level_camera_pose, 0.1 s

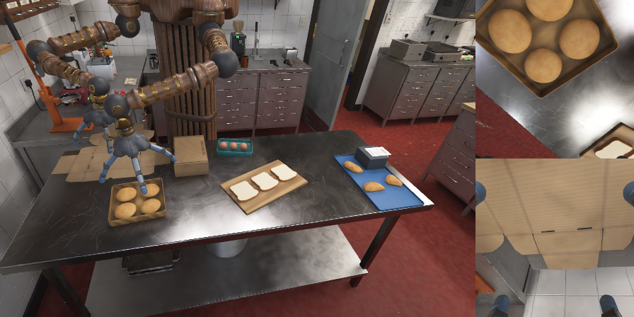R -661 692 1089, -30 95 7, -65 -16 -74, 195, tips 0 -110 179, 109 0 179, 0 109 179, -109 0 179. L -361 662 793, 9 100 0, -41 4 91, 195, tips 0 137 159, 138 0 162, 0 -138 162, -138 0 162. Base. Camera 1723, 2 59 81, 100 -4 0
R335673522470595507435484426195t500500500i500500500m500500500r500500500 L410665448509600500459504591195t500500500i500500500m500500500r500500500 B500500500

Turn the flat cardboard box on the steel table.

R337674524469595509425482437195 L405670448505600500465502594195
